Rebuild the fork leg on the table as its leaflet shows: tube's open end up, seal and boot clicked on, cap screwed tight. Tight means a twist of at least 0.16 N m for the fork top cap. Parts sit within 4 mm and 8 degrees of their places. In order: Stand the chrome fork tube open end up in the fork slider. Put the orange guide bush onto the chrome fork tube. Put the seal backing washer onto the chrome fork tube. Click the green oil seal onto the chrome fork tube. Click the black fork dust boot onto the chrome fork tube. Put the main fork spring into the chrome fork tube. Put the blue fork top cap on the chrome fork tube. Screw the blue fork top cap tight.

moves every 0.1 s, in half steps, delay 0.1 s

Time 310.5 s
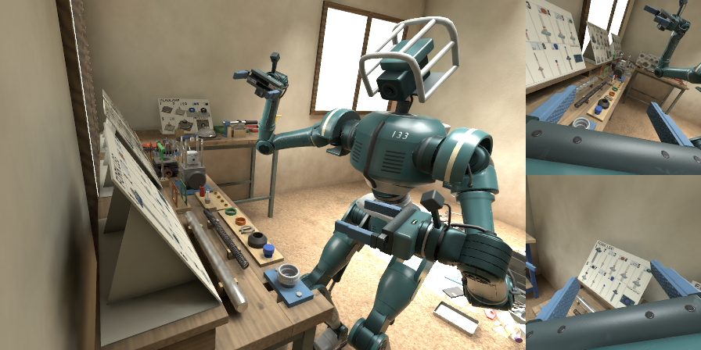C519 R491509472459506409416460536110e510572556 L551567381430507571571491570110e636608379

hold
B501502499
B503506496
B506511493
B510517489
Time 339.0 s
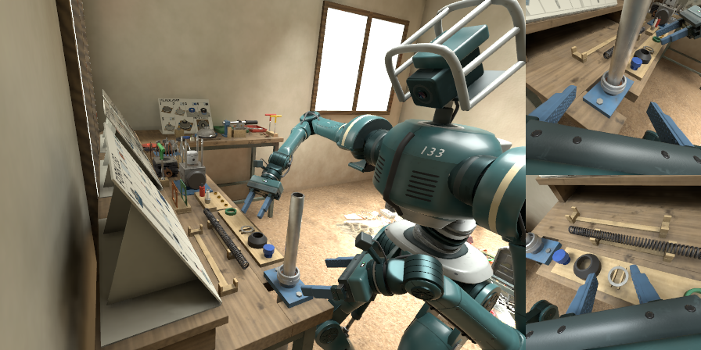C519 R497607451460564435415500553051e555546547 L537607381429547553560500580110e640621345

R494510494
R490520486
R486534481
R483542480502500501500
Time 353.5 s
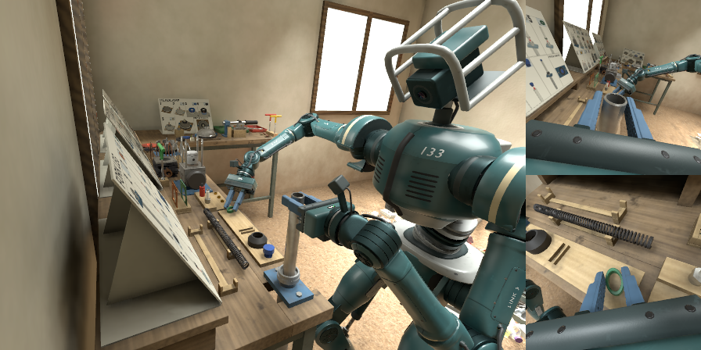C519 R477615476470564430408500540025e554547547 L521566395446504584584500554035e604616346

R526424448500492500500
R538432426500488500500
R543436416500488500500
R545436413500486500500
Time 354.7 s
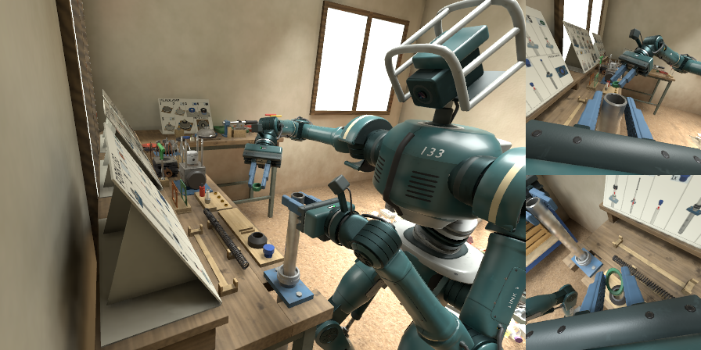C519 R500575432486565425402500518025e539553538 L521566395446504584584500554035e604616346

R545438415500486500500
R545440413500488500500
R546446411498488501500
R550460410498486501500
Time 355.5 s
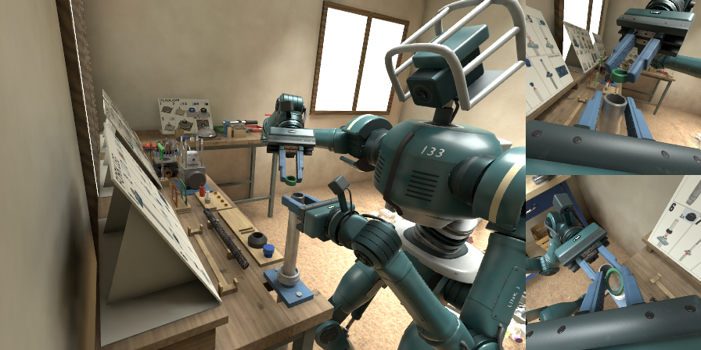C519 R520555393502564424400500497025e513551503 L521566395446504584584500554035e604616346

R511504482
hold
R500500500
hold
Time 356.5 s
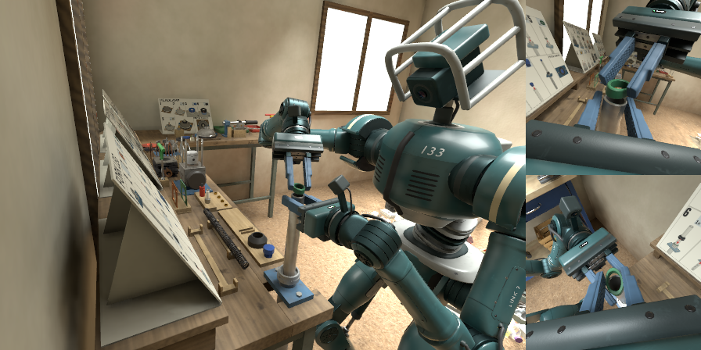C519 R523557388504564423400500495025e511552499 L521566395446504584584500554035e605616346

R500508500
hold
hold
hold
R500500500500500500515
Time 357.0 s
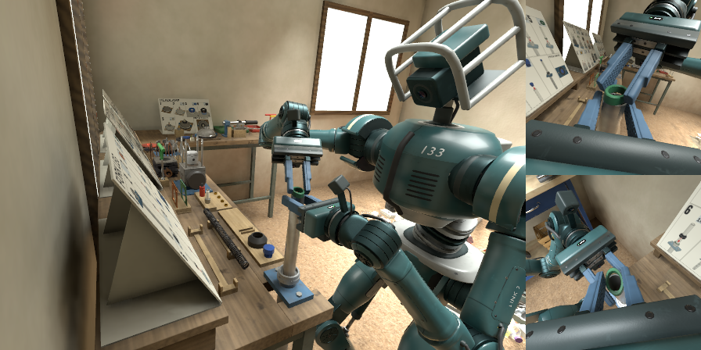C519 R523558388504564423400500495025e511553499 L521566395446504584584500554035e604616346

hold
hold
hold
hold
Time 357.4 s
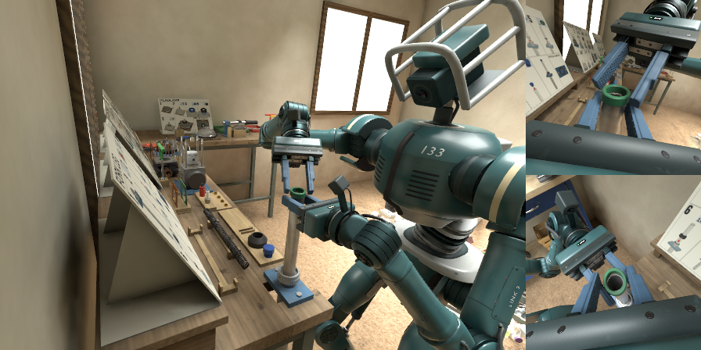C519 R523558388504564423400500495041e511553499 L521566395446504584584500554035e604616346

hold
hold
hold
R500502500 L500502500
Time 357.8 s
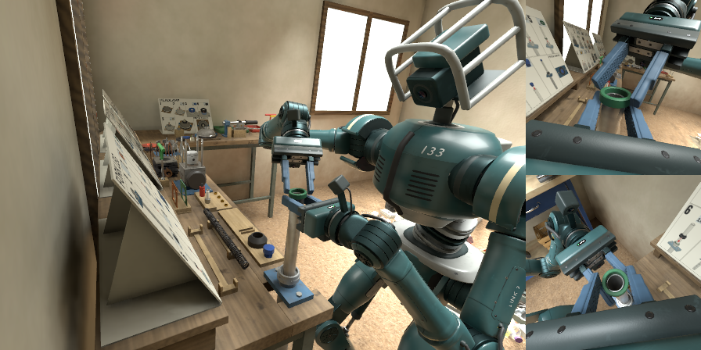C519 R523558388504564423400500495040e511553499 L521566395446504584584500554035e605616346

R500504500 L500504500
R500508500500500500497 L500506500
R500510500500500500509 L500508500
R500512500502500499490 L500508500502500499500
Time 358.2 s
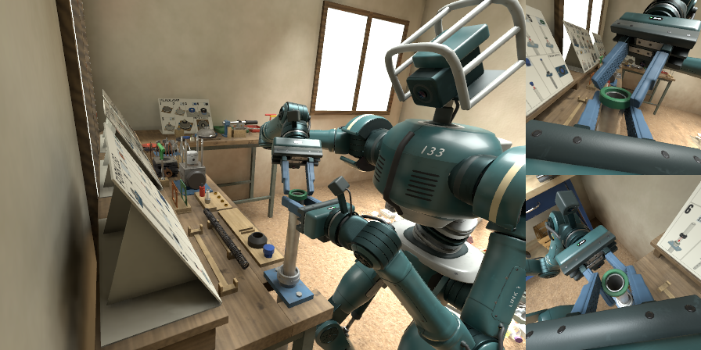C519 R523559388504564423400500495040e511553499 L521567395446504584584500554035e605616346

R500510500 L500508500
R500508500 L500506500
hold
hold
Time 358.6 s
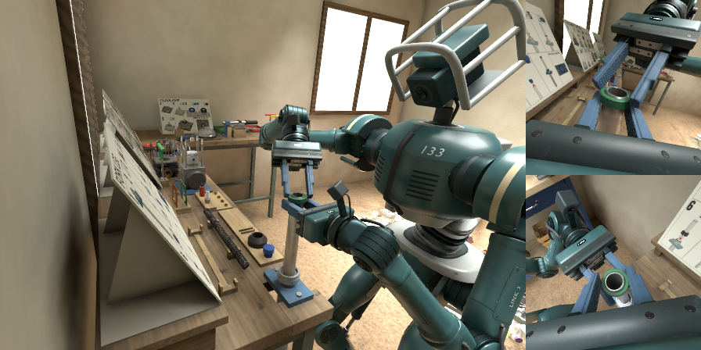C519 R523561388504564424400500495040e512554499 L521568395446503584584499554035e606617346

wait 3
R500502500500500500507
hold
L505502490498498501500
L516504476496498499500
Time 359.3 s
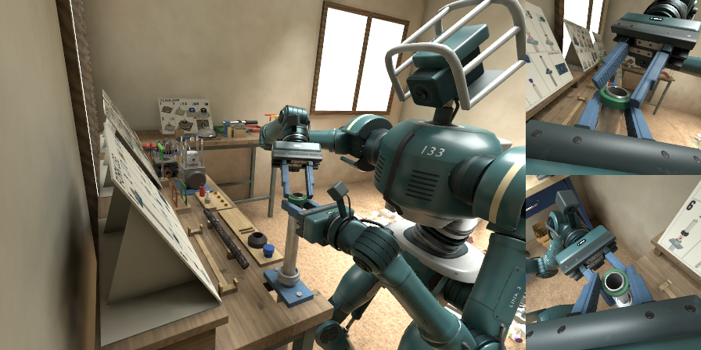C519 R523561388504564423400499495040e512554499 L521569395446503584584499554035e606617346

R500500500500500500507 L530510455493500496500
L544518437489500493500
R500508500 L543518435489500493500
R500524500 L534514448492500494500
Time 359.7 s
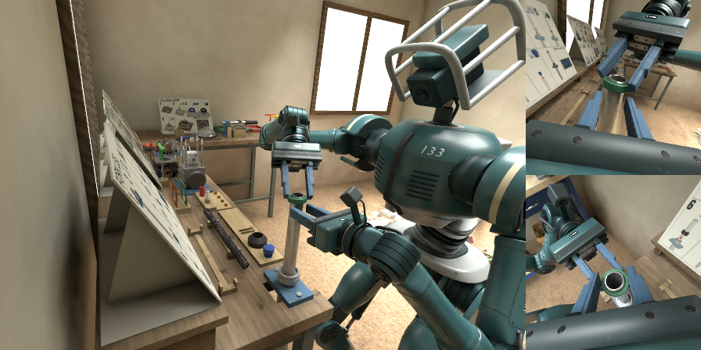C519 R523561388504564423400500495041e512554499 L526571387445509583583500555035e612616340

R500550500 L520510471495500497500
R500574500 L509506487
R500592500
R500600500
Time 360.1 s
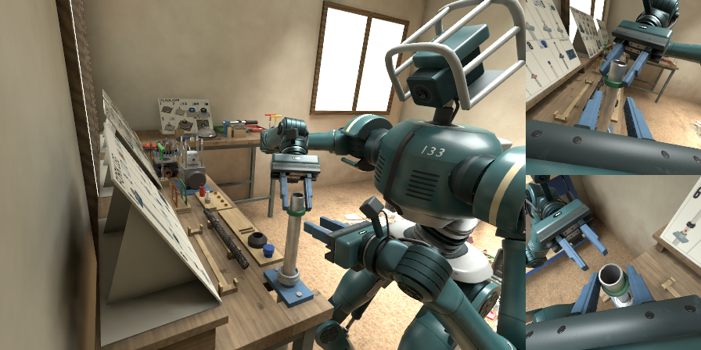C519 R523571388504564423400500495041e513559501 L532573379445514583583500555035e618615335

R500604500500500500500 L500500500
R500602500
R501596502
R501582502
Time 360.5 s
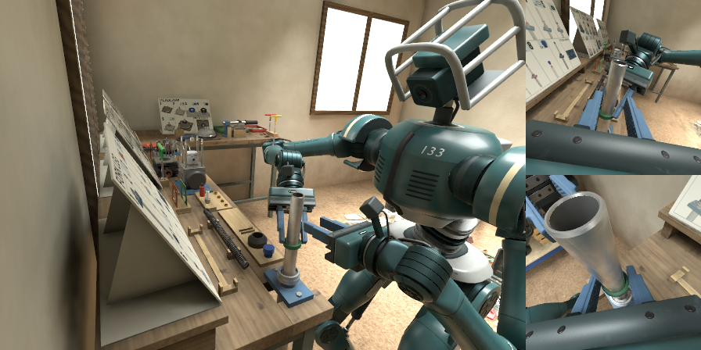C519 R523593388504564423400500495041e516570504 L531573379445514583583500555035e618615335

R500566500
R500546500
R500528500
hold
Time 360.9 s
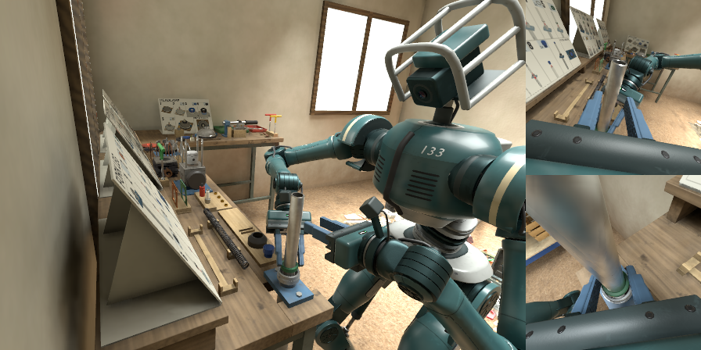C519 R523607388504564423400500495041e519576505 L531573379445514583583500555035e618615335

hold
hold
R500500500500498500510
R500500500500498500505
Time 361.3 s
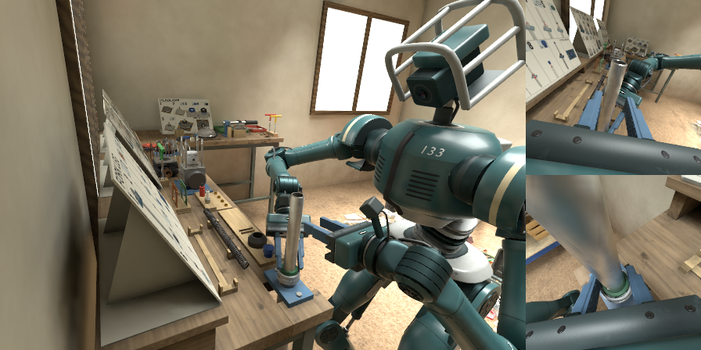C519 R523608388503564424400500495041e520577505 L531573379445514583583500555035e618615335

R500500500500500500500
hold
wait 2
R500498500
R500490500
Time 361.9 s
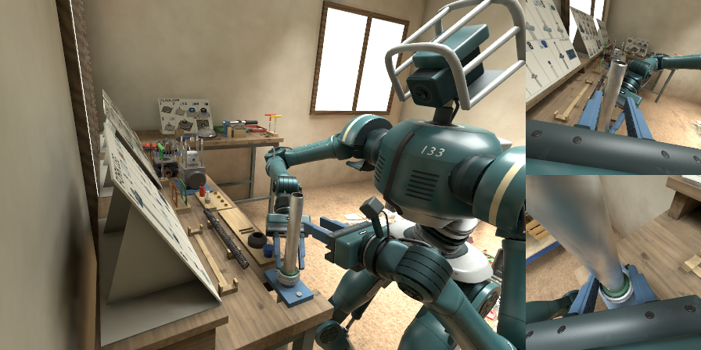C519 R523608388504564423400500495046e520577505 L531573379445514583583500555035e618615335

R500482500
hold
R500494500
hold
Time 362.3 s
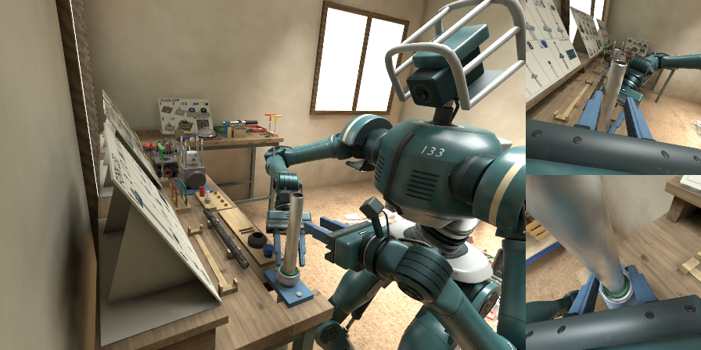C519 R523606388504564424400500495046e519576505 L531573379445514583583500555035e618615335

hold
R500500500500500500487
hold
hold
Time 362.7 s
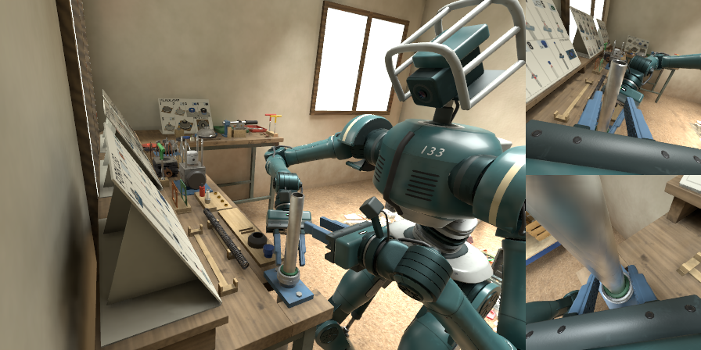C519 R523606388504564424400500495043e519576505 L531573379445514583583500555035e618615335

hold
hold
R500506500
R500514500
R500520500
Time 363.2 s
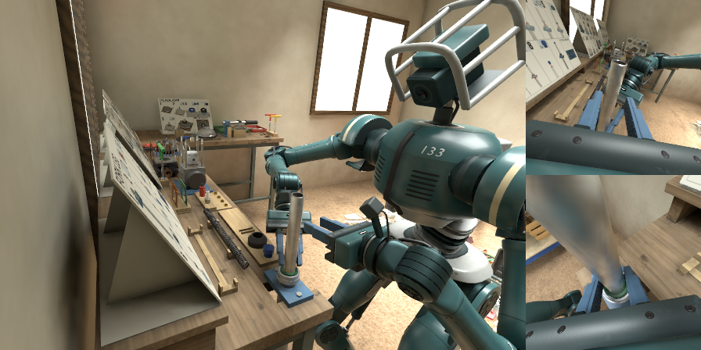C519 R523606388504564424400500495033e519576505 L531573379445514583583500555035e618615335

R500520500
R500518500
R499524502
hold
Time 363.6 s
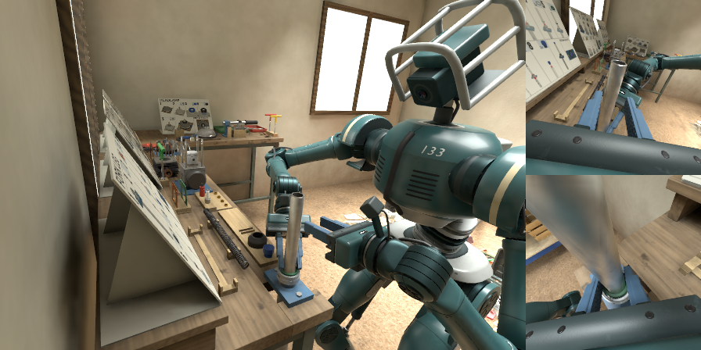C519 R523608387504563423400499494033e520577505 L532573379445514583583501555035e618615335

R501522502
R501512502
R501504502
R500494500
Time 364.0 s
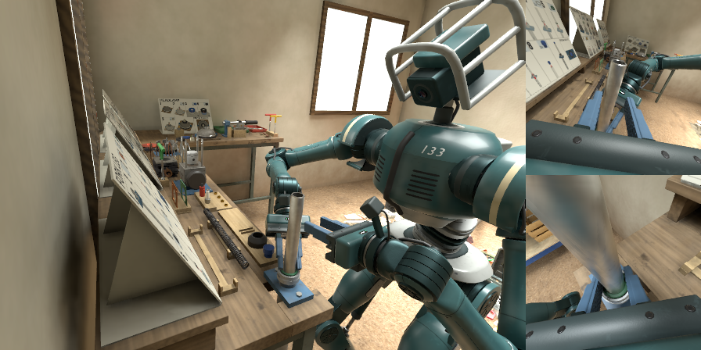C519 R523608388504563422400499495033e520577505 L532573379445514583583500555035e618615335

R500486500
R500484500 L500498500
hold
hold
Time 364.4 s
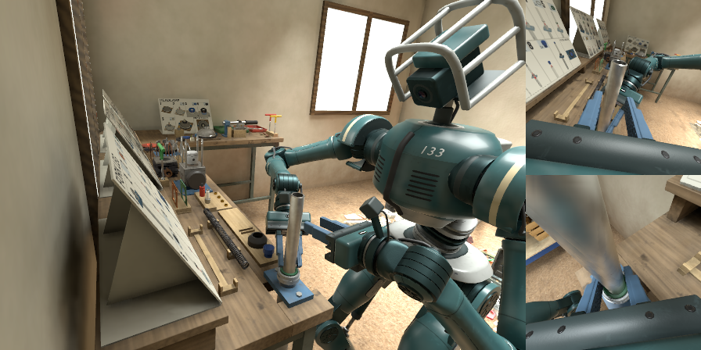C519 R523606388504564423400500495033e519576505 L531573379445514583583500555035e618615335

hold
R500500500500500500534
hold
hold
hold
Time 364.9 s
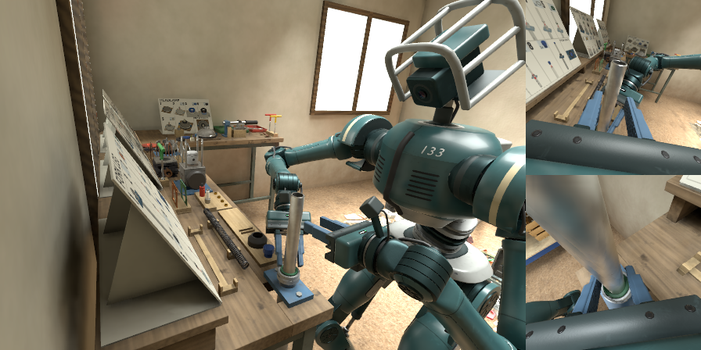C519 R523606388504564424400500495039e519576505 L531573379445514583583500555035e617615335

hold
hold
hold
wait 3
R500498508
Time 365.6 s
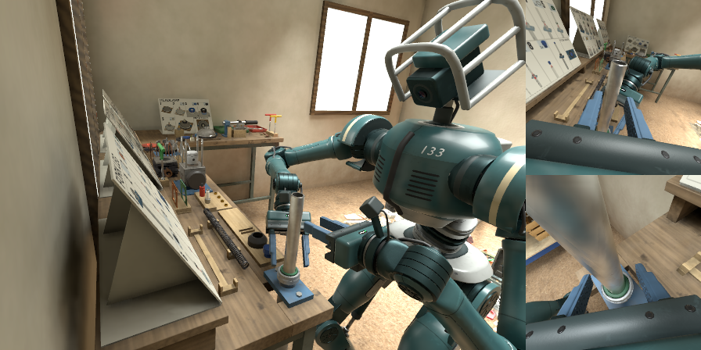C519 R523606388504564424400500495067e519576505 L531573379445514583583500555035e618615335

R499496523
R496494547500502500500
R492492571
R483494589499508498500
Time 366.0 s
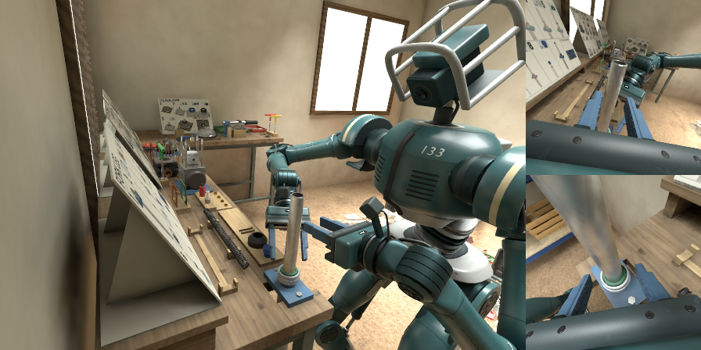C519 R522605393503564423400499495067e521575510 L531573379445514583583500555035e618615335

R468498595499516498500
R455504599500524500500
R448508599500528500500
R449510595499528498500
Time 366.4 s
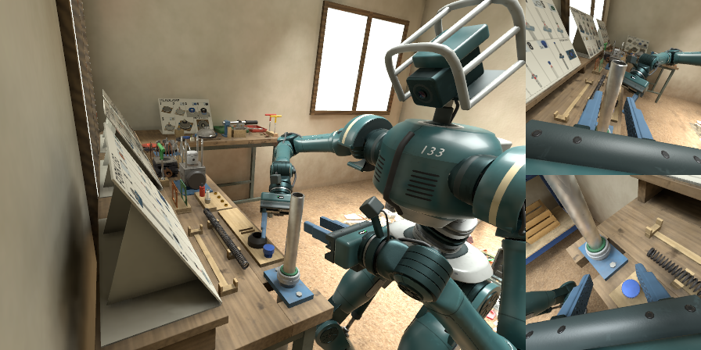C519 R516605412495564423400500506067e532566529 L531573379445514583583500555035e618615335

R451508588500526500500
R461506570500520500500
R471504550500514500500
R483504528500510500500
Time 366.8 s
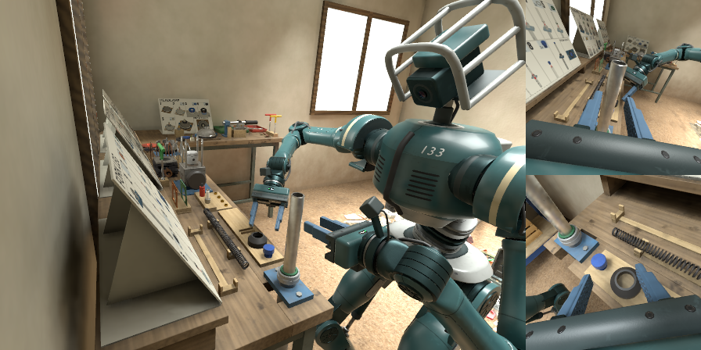C519 R506607432481564425403500525067e543556541 L531573379445514583583500555035e618615335

R493502512
hold
hold
hold
R496512493
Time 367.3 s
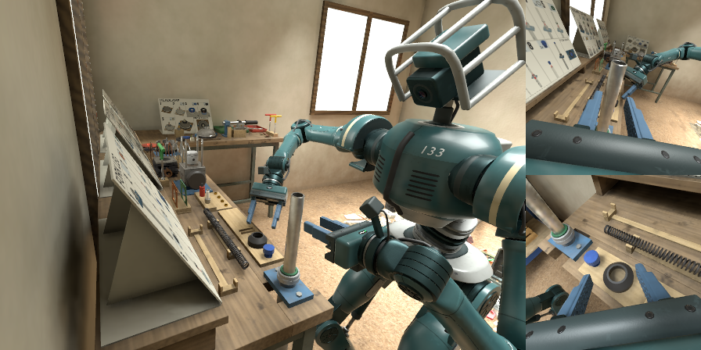C519 R505607435478564426404500528067e546554542 L531573379445514583583500555035e618615335

R493524485
R491538478
R491544478
R493540485
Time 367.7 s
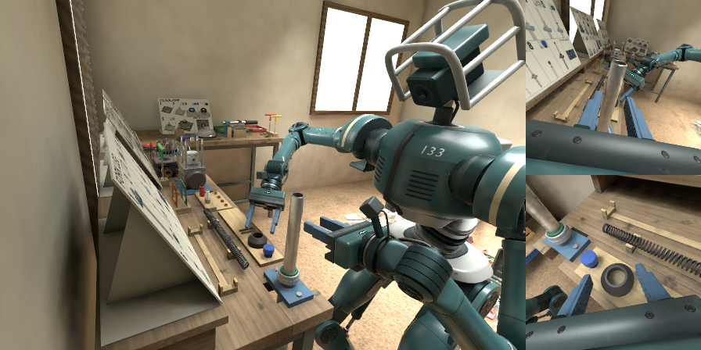C519 R504611432479564426404500528067e543558540 L531573379445514583583500555035e618615335

R496530495
R499516498
hold
hold
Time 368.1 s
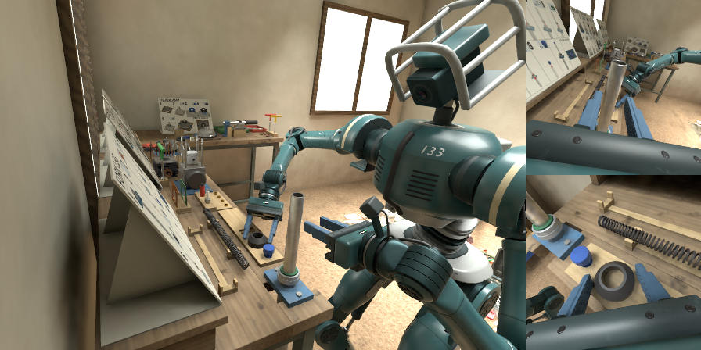C519 R503618430479564426404500528067e541562538 L531573379445514583583500555035e618615335

hold
R500500500500500500497
hold
R500500500500500500497
hold
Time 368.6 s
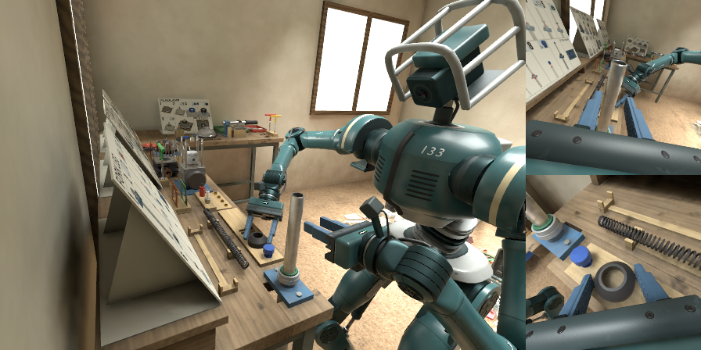C519 R503618430479564426404500528064e541562538 L531573379445514583583500555035e618615335

R500500500500500500497
hold
R500500500500500500497
hold
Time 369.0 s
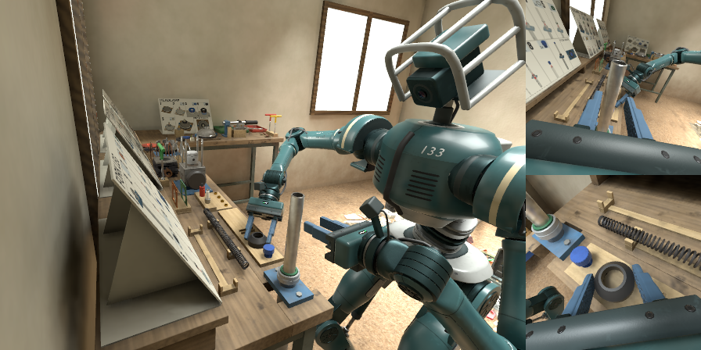C519 R503618430479564426404500528058e541562538 L531573379445514583583500555035e618615335

hold
R500500500500500500497
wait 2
R500500500500500500497
hold
R498492501
R498476501500500500497
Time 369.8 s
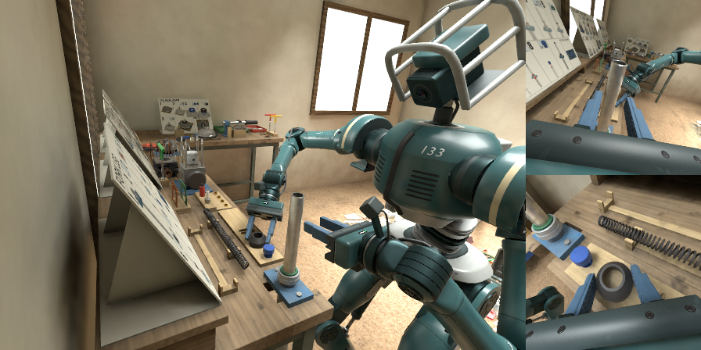C519 R503618430479564426404500528053e541562538 L531573379445514583583500555035e618615335

R501454498500498500500
R504430493
R509414483500494500497
R515406468500490500500e482488489
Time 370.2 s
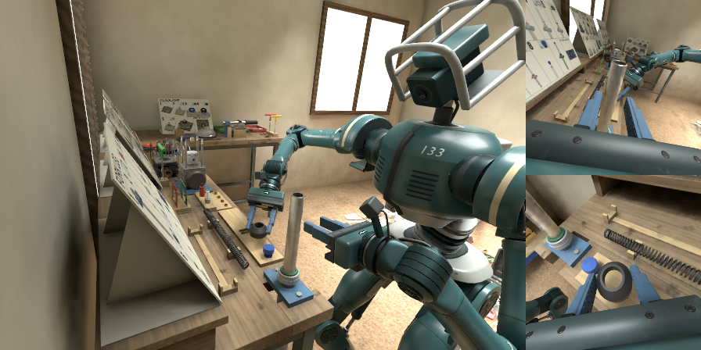C519 R503609429479564426404500527051e541559539 L531573379445514583583500555035e618615335

R520406456500486500500e468490478
R523404453500486500500e461494468
R525404453500486500497
R525404453500484500500
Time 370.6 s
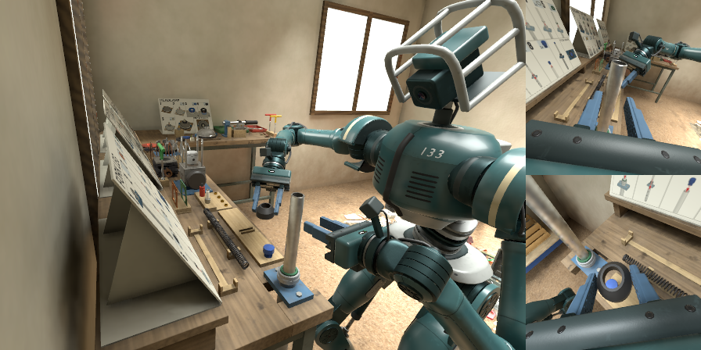C519 R507586420487564424402500518049e536557535 L531573379445514583583500555035e617616335

R523404451500484500500
R521406452500486500500
R526410446500486500500
R530418439500484500500
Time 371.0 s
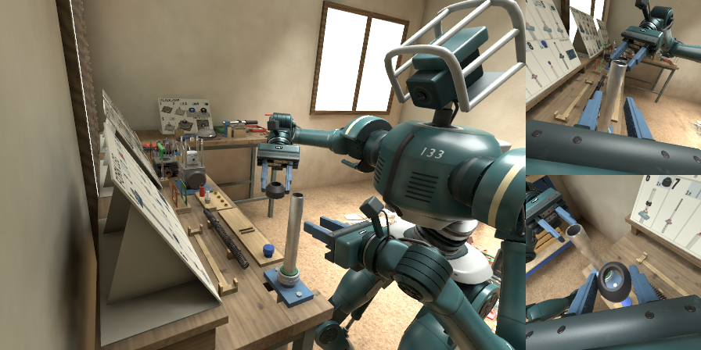C519 R513566410495564423400500507048e525556524 L531573379445514583583500555035e617616335

R535438431500484500497
R536468426498488501500
R532492434498492501500
R523502451498494501500
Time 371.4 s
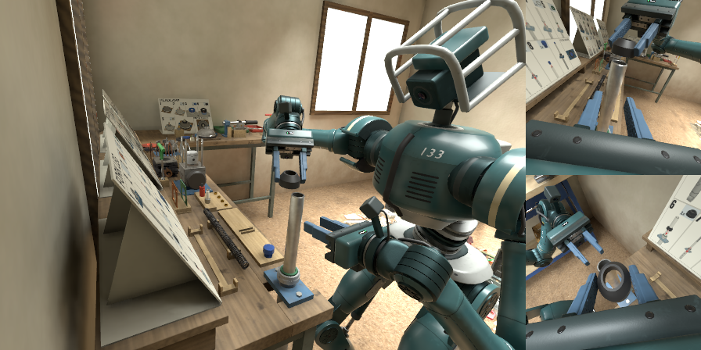C519 R519556397502564423400500497048e515552508 L531573379445514583583500555035e617616335

R515504473
hold
R501500498500500500500
hold
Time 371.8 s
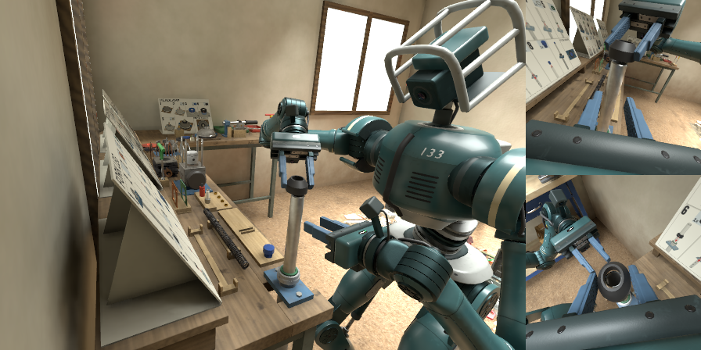C519 R522556390504564423400500494047e512552501 L531573379445514583583500555035e617616335

hold
R500502500
R501504496
R502506493
R503504491
R504506493
